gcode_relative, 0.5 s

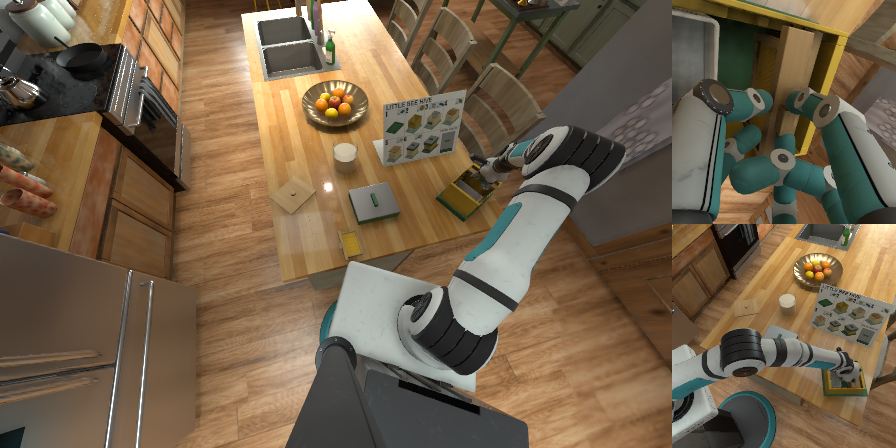R 759 -250 169, 40 -14 -90, 24 -94 25, 27, tips 0 -29 147, 19 -11 151, -13 -17 93, -8 12 147, -27 -9 147. Base. Camera 2 203 968, 40 12 -91, 29 -96 0

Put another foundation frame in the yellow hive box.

G91 G1 X0.5 Y1.7 Z-0.7 A0.1 B1.2 C0.0 S12.3
